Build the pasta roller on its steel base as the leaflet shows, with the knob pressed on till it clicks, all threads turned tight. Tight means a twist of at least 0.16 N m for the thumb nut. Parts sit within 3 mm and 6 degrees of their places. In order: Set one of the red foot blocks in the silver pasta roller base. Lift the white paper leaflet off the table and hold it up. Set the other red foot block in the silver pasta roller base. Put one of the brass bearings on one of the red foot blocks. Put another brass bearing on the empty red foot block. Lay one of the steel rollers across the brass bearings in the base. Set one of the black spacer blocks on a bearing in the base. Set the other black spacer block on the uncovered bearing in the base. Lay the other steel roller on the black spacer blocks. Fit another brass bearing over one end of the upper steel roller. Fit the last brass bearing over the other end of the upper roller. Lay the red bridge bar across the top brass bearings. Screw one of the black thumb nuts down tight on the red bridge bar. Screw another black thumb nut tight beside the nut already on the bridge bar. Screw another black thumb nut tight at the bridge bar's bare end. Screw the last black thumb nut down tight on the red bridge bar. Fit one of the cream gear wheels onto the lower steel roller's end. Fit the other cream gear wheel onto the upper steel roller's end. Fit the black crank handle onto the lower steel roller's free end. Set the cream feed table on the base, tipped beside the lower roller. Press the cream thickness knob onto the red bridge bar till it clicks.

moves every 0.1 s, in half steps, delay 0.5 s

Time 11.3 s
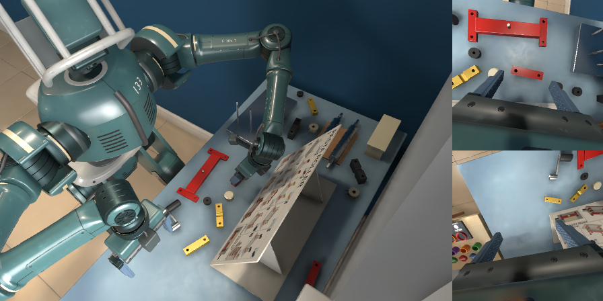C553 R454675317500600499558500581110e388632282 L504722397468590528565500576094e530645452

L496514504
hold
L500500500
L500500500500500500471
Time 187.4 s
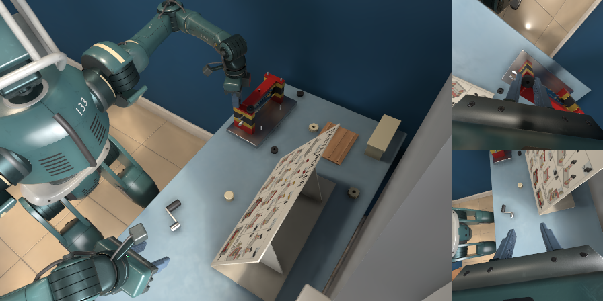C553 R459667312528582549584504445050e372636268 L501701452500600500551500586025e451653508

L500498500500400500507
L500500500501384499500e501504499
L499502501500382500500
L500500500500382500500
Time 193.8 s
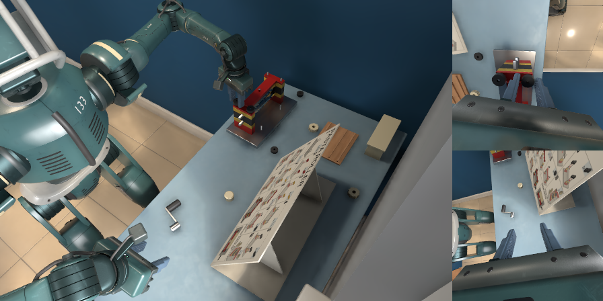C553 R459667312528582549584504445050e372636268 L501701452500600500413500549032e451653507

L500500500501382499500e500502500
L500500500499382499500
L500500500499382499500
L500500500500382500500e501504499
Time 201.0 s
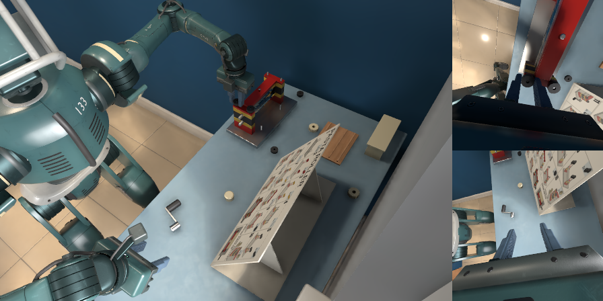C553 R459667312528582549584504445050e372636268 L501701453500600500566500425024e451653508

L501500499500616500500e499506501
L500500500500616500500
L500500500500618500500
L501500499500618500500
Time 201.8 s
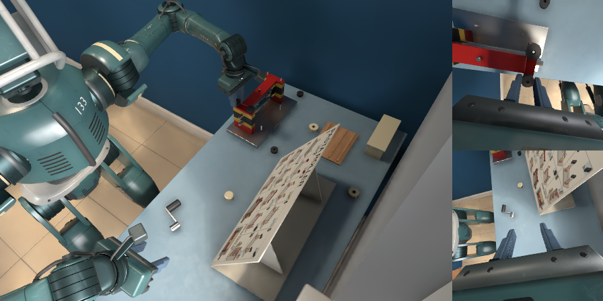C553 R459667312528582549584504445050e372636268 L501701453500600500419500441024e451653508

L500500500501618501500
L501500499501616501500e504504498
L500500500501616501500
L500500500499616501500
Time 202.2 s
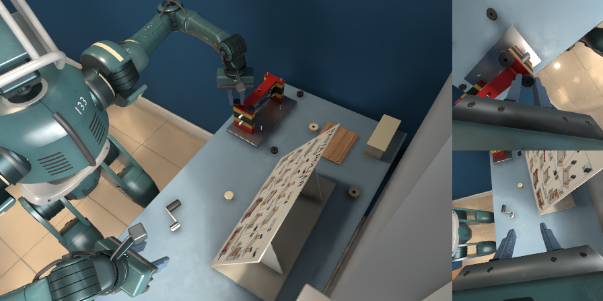C553 R459667312528582549584504445050e372636268 L501701453501600500406501535024e450652508

L500500500500616503500e500502500
L500500500501618501500
L500500500500610500500
L500500500500568500500
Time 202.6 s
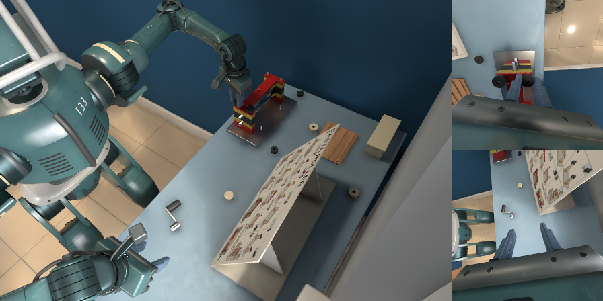C553 R459667312528582549584504445050e372636268 L501701453501600500468500595024e451653508

L500500500500524500500
hold
hold
L500500500500458500510e501506499
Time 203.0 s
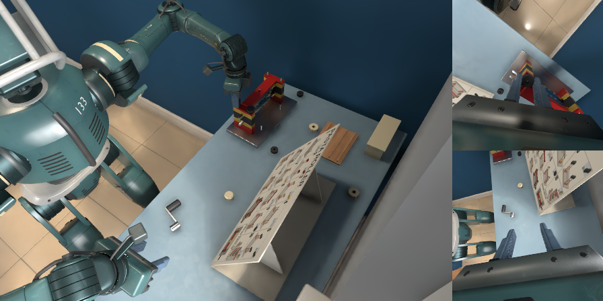C553 R459667312528582549584504445050e372636268 L501701453500600500543500590023e451653508

L500500500500412500508
L500498500500394500500
L500500500500394500500
L500500500501394499500e500504500
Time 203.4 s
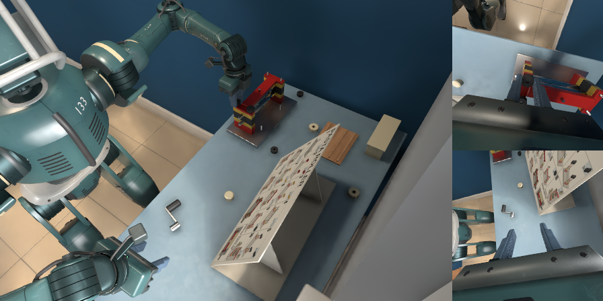C553 R459667312528582549584504445050e372636268 L501701453500600500559500581023e451652508

L500500500501394499500
L500500500499394499500
L500500500499394499500e497502500
L500500500500392500500
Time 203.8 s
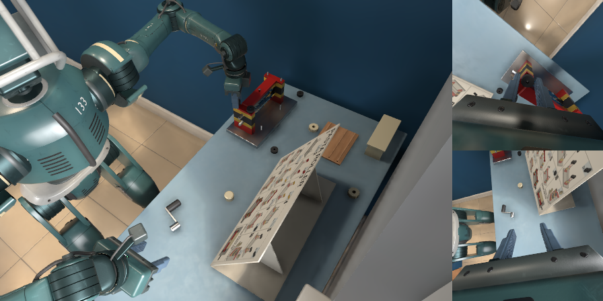C553 R459667312528582549584504445050e372636268 L501701453500600500490500600031e451652508

L500500500500392500500
L500500500500394500500e499506501
L500500500500394500500
L500500500500392500500
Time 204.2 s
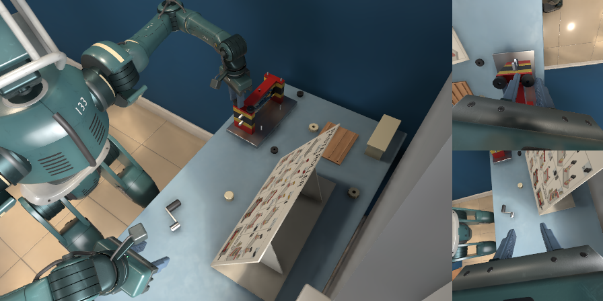C553 R459667312528582549584504445050e372636268 L501701453501600500428501569031e450653508

L499500499500408500482
L500500500500484500500
L500500500500566500500e501504499
L500500500500602500500
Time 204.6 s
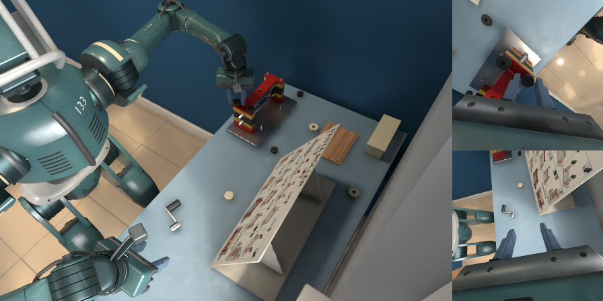C553 R459667312528582549584504445050e372636268 L501701453500600500401500485031e451653507

L500500500500608500500
L500500500500610500500e501500499
L500500500500612500500
L500500500500612500500
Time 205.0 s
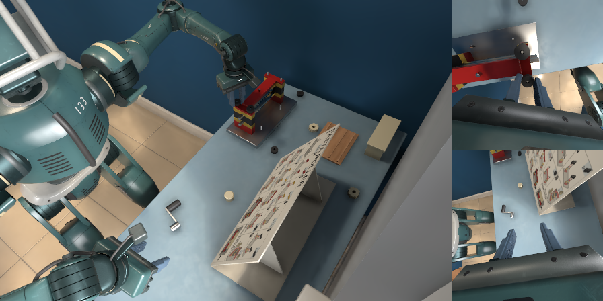C553 R459667312528582549584504445050e372636268 L501701453500600500404500471024e451653507

L500500500500604500500e497504500
L500500500500564500500
L500500500500524500500
hold
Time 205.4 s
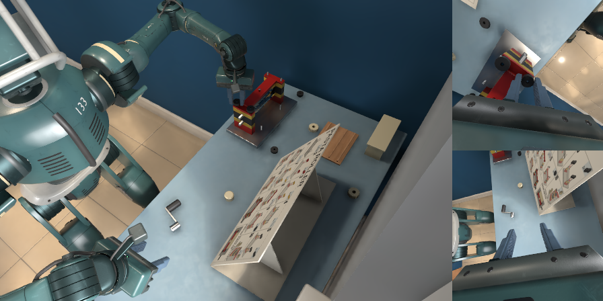C553 R459667312528582549584504445050e372636268 L501701453500600500409500541026e451653508

hold
L500500500500504500510
L500500500500504500508
hold
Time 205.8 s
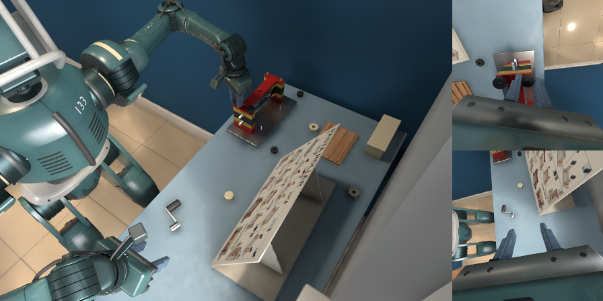C553 R459667312528582549584504445050e372636268 L501701453501600500446501584025e450653508

hold
L500496500
L500480500
L500460500
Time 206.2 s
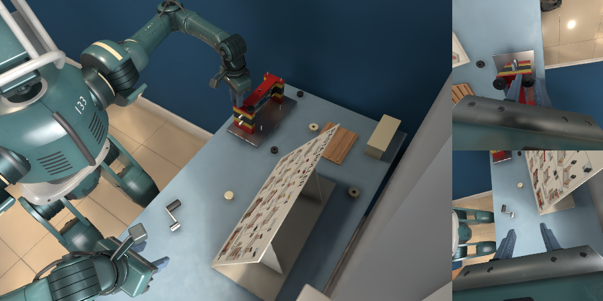C553 R459667312528582549584504445050e372636268 L501701453501600500447501585029e450653508

L500444500
L501436501
L500442500
L500456500
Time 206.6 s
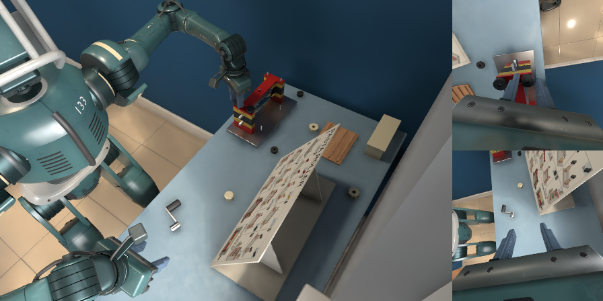C553 R459667312528582549584504445050e372636268 L501700453501600500448501586033e450653508

L500478500
hold
hold
hold
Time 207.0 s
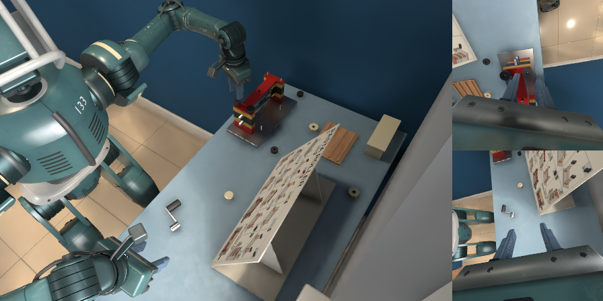C553 R459667312528582549584504445050e372636268 L501686453501600500448501586033e453652507

hold
hold
L501502499
hold
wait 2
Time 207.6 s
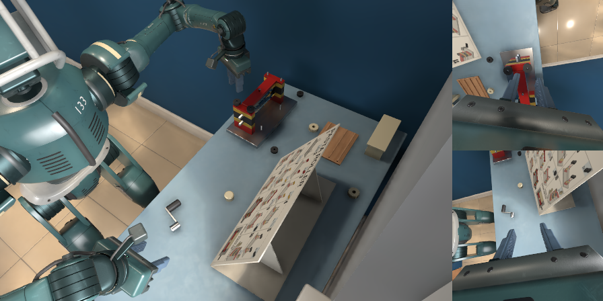C553 R459667312528582549584504445050e372636268 L501684453501600500448501586033e454652506

B501502500
B504507500
B507513500
B511520501
B514526501
B516530501
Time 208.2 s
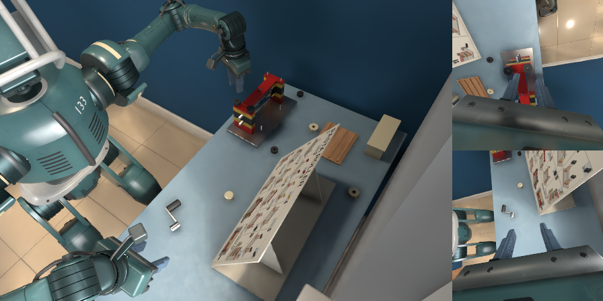C553 R459667313528582549584504445050e372636268 L502684453501600500448501586033e454652506

B518532501
B518533501
B517531501
B515528501
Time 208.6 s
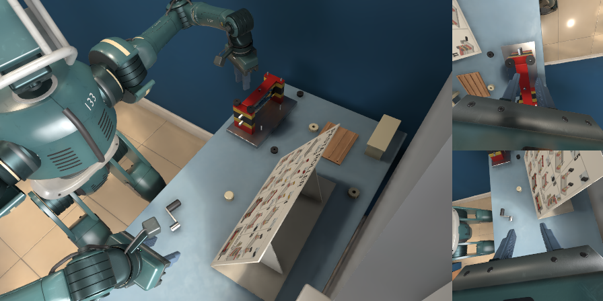C553 R468667317528582549584504446050e380636272 L510684457501600500448501585033e462652510

B512523501
B509517501
B506511500
hold
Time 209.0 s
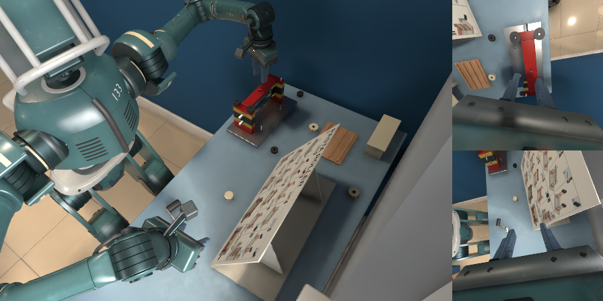C553 R484667325527583549584504446050e395636279 L526684465501600500448501585033e476652518

hold
hold
hold
hold
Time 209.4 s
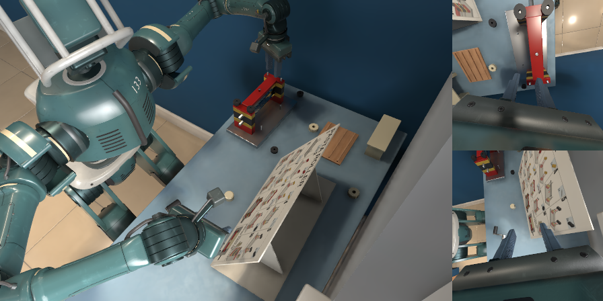C553 R491667328527583549584504446050e404636283 L533684469501600500448501585033e485652522

L519498515500496500510
L541498532500492500500
L559512548500486500500
L569528554500480500500
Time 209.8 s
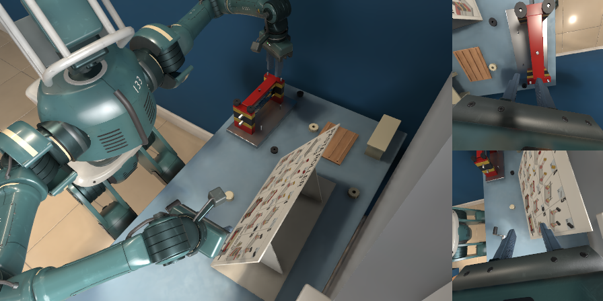C553 R491667328528582549584504446050e404636283 L532684469501600500448501585033e485652522

L566554552500476500500
L556576545500474500500
L546588539503474500500
L541592535501474499500e514502491
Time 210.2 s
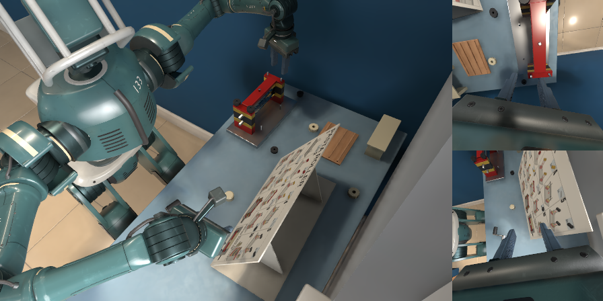C553 R491667328528582549584504446050e404636283 L540685475501600499442501582043e485651522

L538594529500476500500e516504491
L533590527500480500500
L521576519501488499500
L510556509
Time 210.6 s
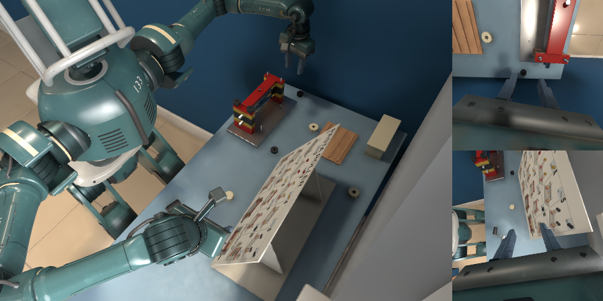C553 R491667328528582549584504446050e404636283 L554702486500600500426500568043e488650521

L503530503
hold
hold
hold
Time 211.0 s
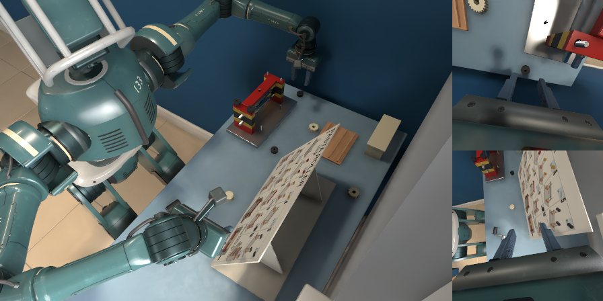C553 R491667328528582549584504446050e404636283 L560719491499600500419499558043e492650518

hold
hold
L503514497
L504530496499498501500
L503538497
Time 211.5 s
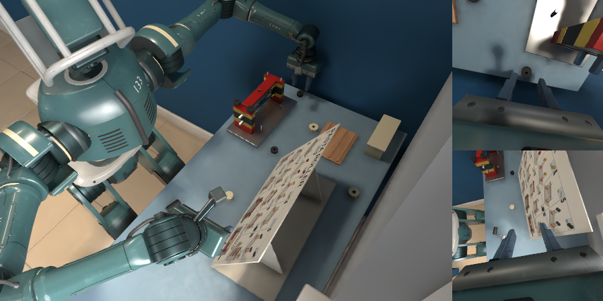C553 R491667328528582549584504446050e404636283 L561722491500600500419500558043e493650518

L501536499
L500530500
L500522500
L499512499
hold
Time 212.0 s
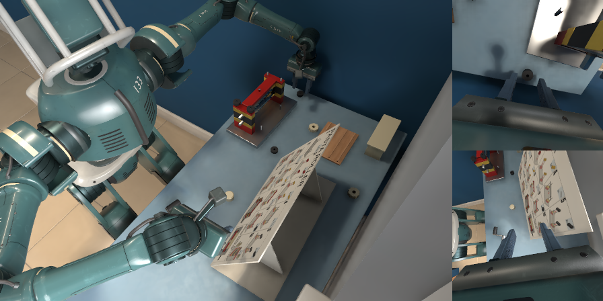C553 R491667328528582549584504446050e404636283 L561729490499600500418500557043e495650516

L500500500
L500500500500500500471
L500500500
hold
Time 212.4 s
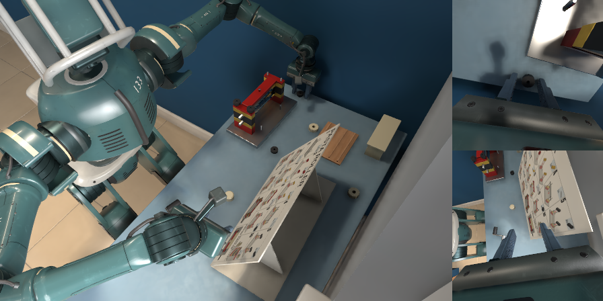C553 R491667328528582549584504446050e404636283 L561733490499600500418500557043e497650515

hold
hold
hold
hold
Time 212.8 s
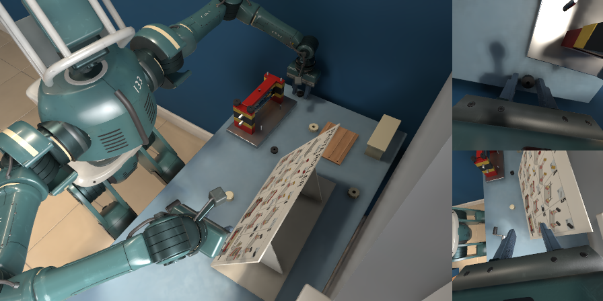C553 R491667328528582549584504446050e404636283 L561733490500600500418500557026e497650515

hold
L497478500500498500500
L494454500500492500500
L484434499500478500500
L476420497500466500500
L470412497500454500500e461510519
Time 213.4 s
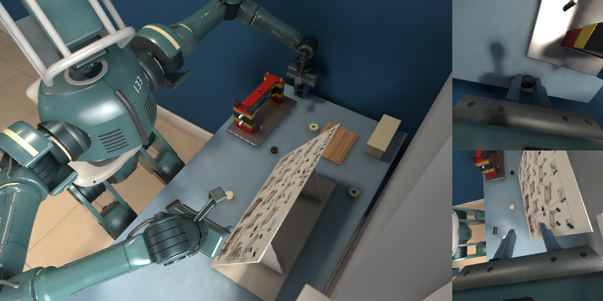C553 R491667328528582549584504446050e404636283 L561732490499600500418500557025e497650515

L469412499500446500500
L463414496500444500500
L456420495501442501500
L445430496500442500500
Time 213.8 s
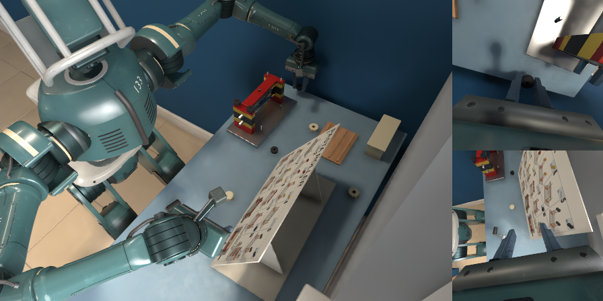C553 R491667328528582549584504446050e404636283 L558719490500600500410500544025e490649519

L432444495499446501500e453516517
L420470493499452501500e444510517
L420496493499460501500e440498516
L440514495500474503500e451496513
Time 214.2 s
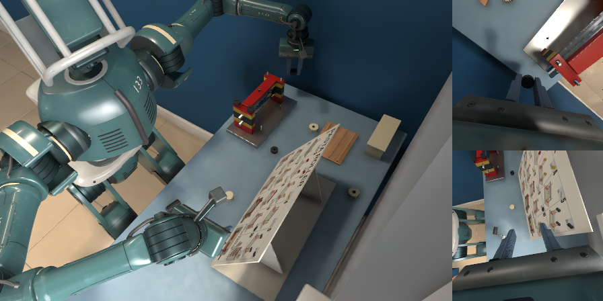C553 R491667328528582549584504446050e404636283 L549700490500600500400500503025e483651523

L467524495499488501500
L489518498499496501500
L497506500
hold
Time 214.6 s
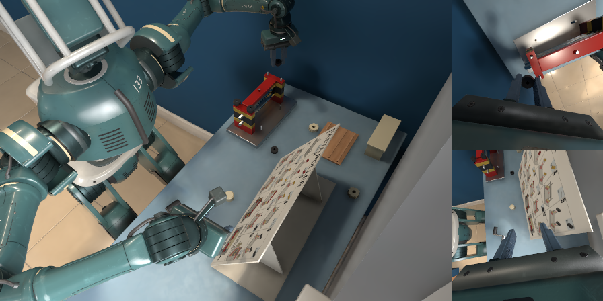C553 R491667328527582549584504446050e404636283 L533693488500600500406500467025e470653527

hold
L501508499499500499500
L503514500
L501514501499500499500
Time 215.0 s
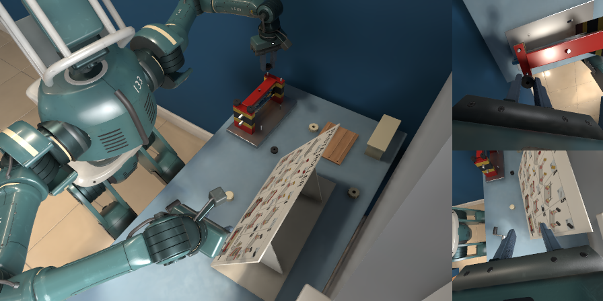C553 R491667328528582549584504446050e404636283 L529696488500600499408499462025e466653528

L500510500
L500510500
L500512500
L500514500
L501514499
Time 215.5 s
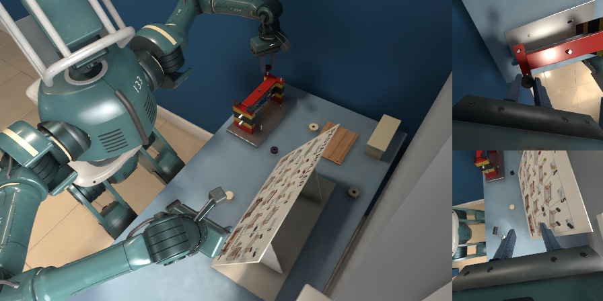C553 R491667328528582549584504446050e404636283 L529698488500600498408500462025e465653528

L501508499
hold
hold
L501504499500544500500e499502501
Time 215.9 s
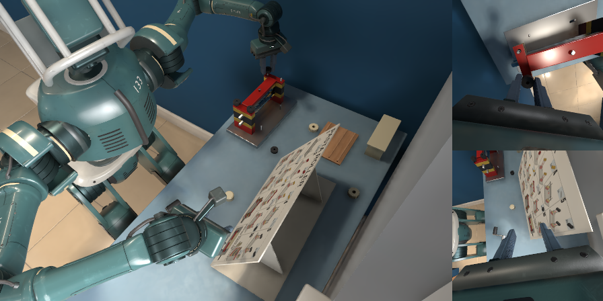C553 R491667328528582549584504446050e404636283 L529700488501600498408500462025e465653528

L500504500500586497500
L500504500500602497500e499504499
L501502499501604499500
L501502499501604499500e503500500
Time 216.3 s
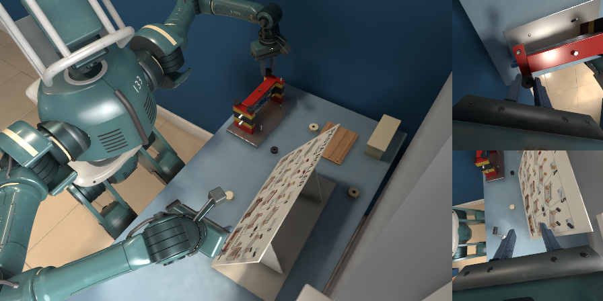C553 R491667328528582549584504446050e404636283 L529701488501600498408500462024e465652528

L501502499500604497500
L501502499499604499500e500498500
L501502499499604499500
L501502499500604497500e496500502
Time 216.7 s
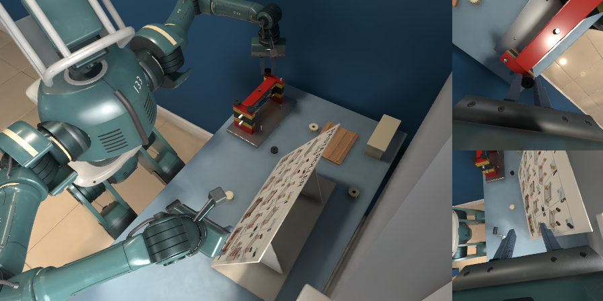C553 R491667328528582549584504446050e404635283 L529701488501600498405501531024e465653528

L501502499500604497500
L501502499499604499500e496504502
L500502500499588499510
L500500500501510499507
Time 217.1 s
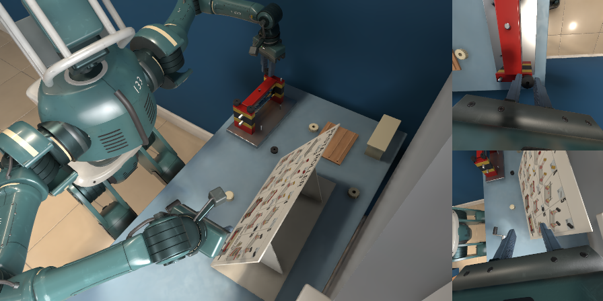C553 R491667328528582549584504446050e404636283 L529701488500600498454502589024e465652528

L500498500503428500500e504502498
L501498499501390501500
L500498500500382500500e500504500
L500500500500382500500
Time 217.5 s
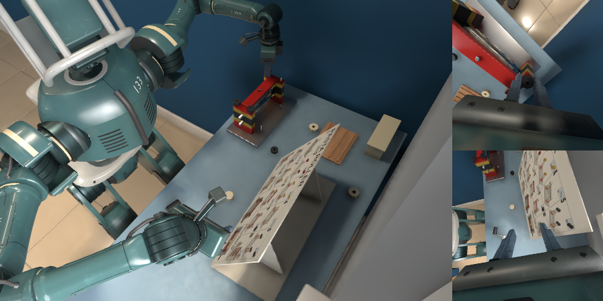C553 R491667328528582549584504446050e404636283 L529701488500600498525501597030e465652528

L500500500500382500500e500506500
L500500500500382500500
L500500500501382499500
L500500500501382499500e500500500
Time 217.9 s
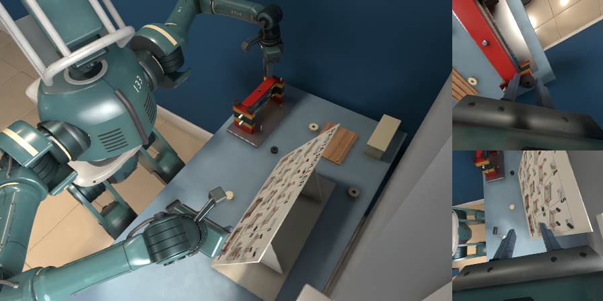C553 R491667328528582549584504446050e404635283 L529701488500600500458500591031e466652528

L500500500500382500500
L500500500499384499500e497506500
L500500500501384499500
L500500500500382500500e500502500
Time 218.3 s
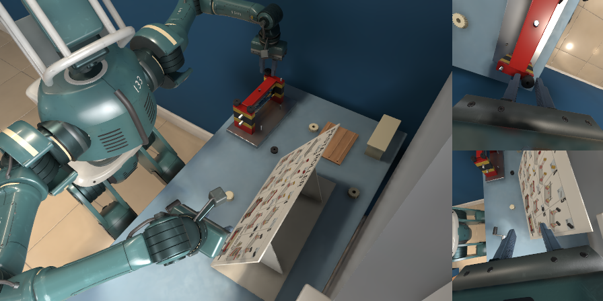C553 R491667328528582549584504446050e404636283 L529701488500600500401500513031e466652528

L500500500500382500500
L500500500500382500500e500502500
L500500500501382499500e501508499
L500500500501382499500
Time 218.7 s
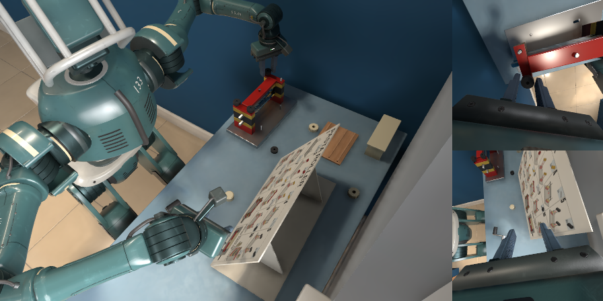C553 R491667328528582549584504446050e404636283 L529701488500600500420500439031e466652528

L500500500500382500500e500502500
L500500500500382500500
L500500500501384499500e500502500
L500500500501384499500
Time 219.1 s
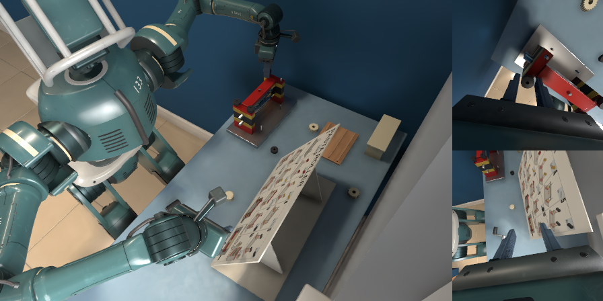C553 R491667328528582549584504446050e404636283 L529701488500600500498500400031e466653528

L500500500500382500500e500504500
L500500500500382500500
L500500500500382500500e500504500
L500500500500382500500
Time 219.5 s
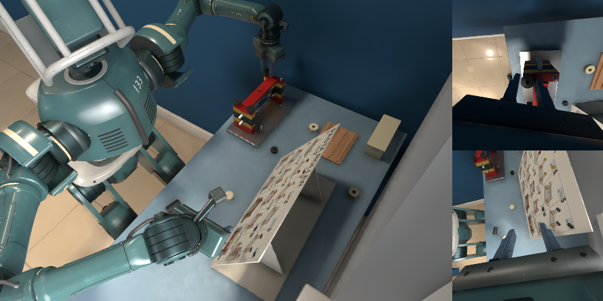C553 R491667328528582549584504446050e404636283 L529701488500600500576500435031e466653528

L500500500501398499482e500502500
L500500500500482500500
L500500500500570500500e501504499
L500500500500610500500
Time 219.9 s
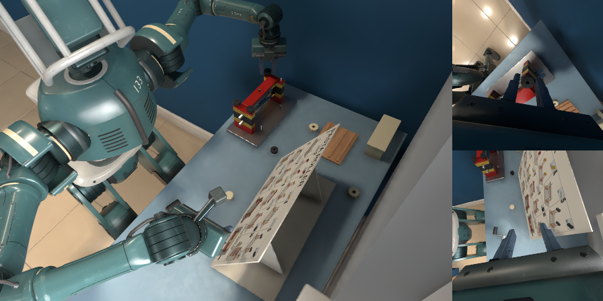C553 R491667328528582549584504446050e404636283 L529701488500600500598500519031e466654528

L500500500499618501500
L500500500499618501500e500500500
L500500500500618500500
L500500500500618500500e501502499
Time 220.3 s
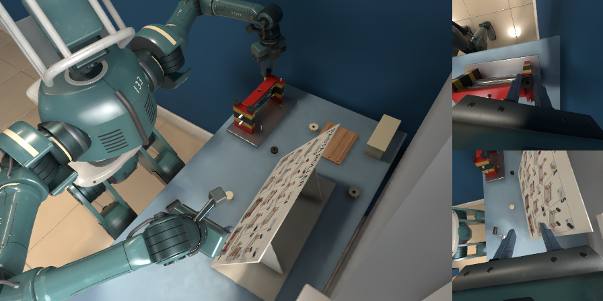C553 R491667328528582549584504446050e404636283 L529701488500600500594500534024e466654528

L500500500500618500500
L500500500500618500500e500498500
L500500500501618501500
L500500500501618501500e504502498
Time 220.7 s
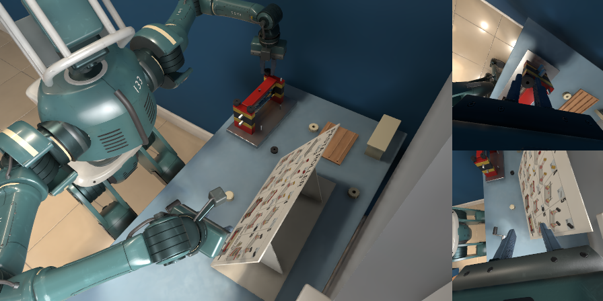C553 R491667328528582549584504446050e404636283 L529701488500600500579500439024e466653528

L500500500499618501500
L500500500499618501500e500498500
L500500500500618500500
L501500499500618500500e504500498
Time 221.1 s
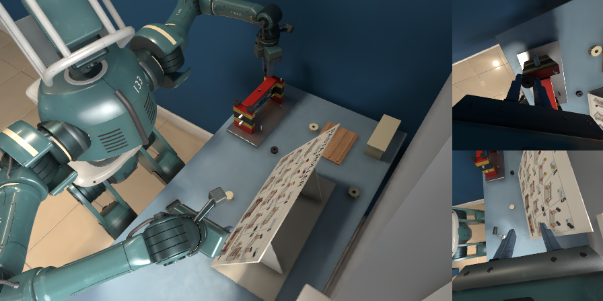C553 R491667328528582549584504446050e404636283 L529701488501600500514500401024e466653528

L501500499500616500500
L500500500500616500500e501504499
L500498500500618500500
L500498500500618500500e500498500
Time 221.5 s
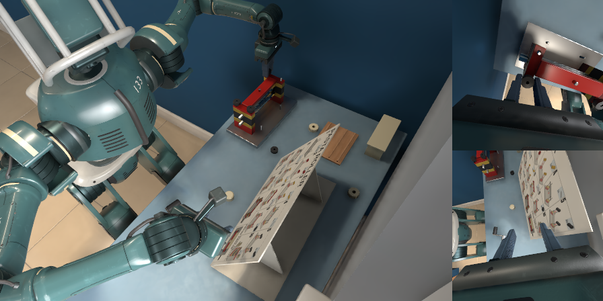C553 R491667328528582549584504446050e404636283 L529701488500600500431500427024e466652528

L500498500500618500500
L501498499500618503500e501500501
L501498499501618501500
L500498500500618500500e501502499
